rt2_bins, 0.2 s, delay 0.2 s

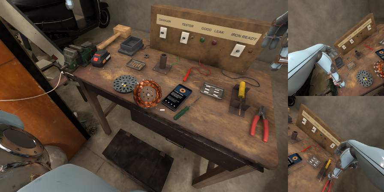R 562 -92 1054, -1 -1 -100, 100 7 -1, 87, tips 16 35 127, 26 139 127, 6 139 127, -9 63 72, -20 60 63. L 459 384 1133, 0 0 -100, -100 0 0, 108, tips 16 -23 126, 25 -155 127, 6 -155 127, -11 -156 122, -28 -156 103. Camera 156 39 1223, 56 32 -76, 50 -87 0

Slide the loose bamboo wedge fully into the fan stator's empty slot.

0 149 146 105 128 128 141 113 128 130 128 128 122 128 128 121 128 128 128 128 128 128 128 128 128 128 128 128 128 0 128 128 128 128 128 128 128 128 128 128 128 128 128 128 128
